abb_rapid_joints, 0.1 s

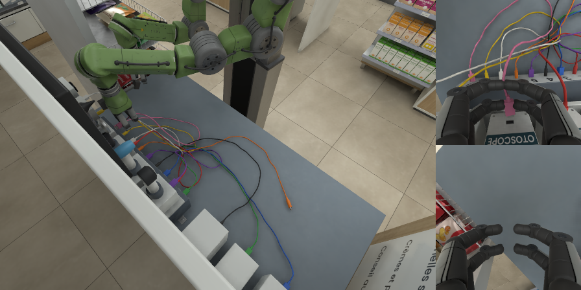R joints 9 -10 0 125 113 156 44, 350 -242 71, 0 0 -100, 50 86 0, 15, tips 19 -16 130, 18 16 130, -18 16 131, -18 -16 131. L joints -24 6 64 35 128 135 63, 532 7 166, 0 3 -100, 1 100 3, 0, tips 19 -2 128, 18 -12 128, -18 -12 129, -18 15 130. Torso joints 834. Base. Camera 633 580 821, -35 -38 -85, -74 67 1
T_ROB_R: MoveAbsJ [9.3,-9.6,0.3,125.1,113.0,155.9,44.1], vmax, fine, tool0;
T_ROB_R: g_MoveTo 15.4;
T_ROB_R: Set_thumb [18.6,-15.9,130.4];
T_ROB_R: Set_index [18.4,15.5,130.3];
T_ROB_R: Set_middle [-18.4,15.8,130.8];
T_ROB_R: Set_ring [-18.4,-15.5,130.8];
T_ROB_L: MoveAbsJ [-23.6,6.3,64.4,34.7,128.4,134.8,62.5], vmax, fine, tool0;
T_ROB_L: g_MoveTo 0.0;
T_ROB_L: Set_thumb [18.6,-1.8,128.2];
T_ROB_L: Set_index [18.4,-11.6,127.9];
T_ROB_L: Set_middle [-18.4,-11.5,128.7];
T_ROB_L: Set_ring [-18.4,14.7,130.1];
Set_torso [834.1];
Set_base [0.0,0.0,0.0];

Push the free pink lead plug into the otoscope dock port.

T_ROB_R: g_MoveTo 15.3;
T_ROB_R: Set_thumb [18.6,-15.8,130.4];
T_ROB_R: Set_index [18.4,15.4,130.4];
T_ROB_R: Set_middle [-18.4,16.0,131.0];
T_ROB_R: Set_ring [-18.4,-16.1,130.7];
T_ROB_L: MoveAbsJ [-25.0,8.3,64.4,31.6,124.9,135.5,60.4], vmax, fine, tool0;
T_ROB_L: Set_thumb [18.5,-17.0,115.7];
T_ROB_L: Set_index [18.4,10.6,110.6];
T_ROB_L: Set_middle [-18.4,16.5,109.4];
T_ROB_L: Set_ring [-18.4,-14.2,108.9];
Set_base [0.1,0.0,0.0];
